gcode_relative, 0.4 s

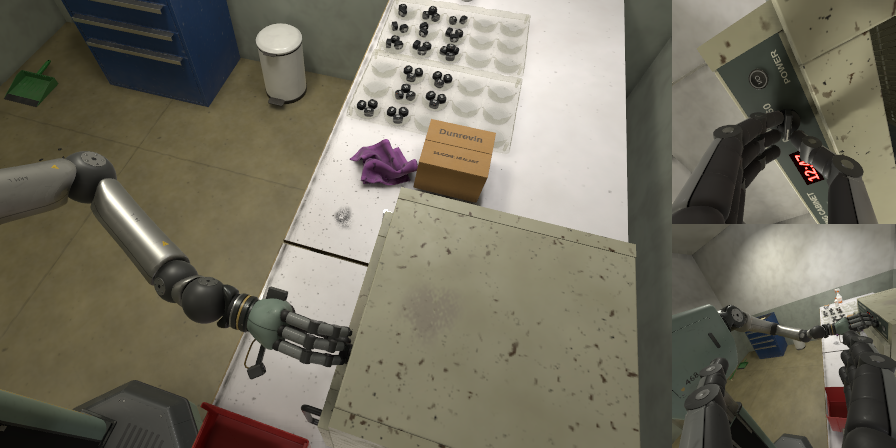R 450 -105 603, -29 95 -7, 93 26 -27, 126, tips 0 -75 145, 23 74 147, 0 74 147, -23 74 147. L 674 363 392, 100 0 0, 0 52 -86, 10, tips 0 17 145, 23 -10 147, 0 -11 146, -23 -10 147. Camera 745 177 1084, -18 49 -86, 95 31 -2

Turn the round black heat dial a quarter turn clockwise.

T1 G91 G1 X0.2 Y0.4 Z-0.1
T2 G91 G1 X0.2 Y0.5 Z-0.3 A0.0 B0.0 C0.0 S0.0
T2 M100 (thumb) 0.0 -21.2 -10.1
T2 M100 (index) 0.0 9.5 -5.1
T2 M100 (middle) 0.0 10.0 -4.1
T2 M100 (ring) 0.0 10.1 -4.6
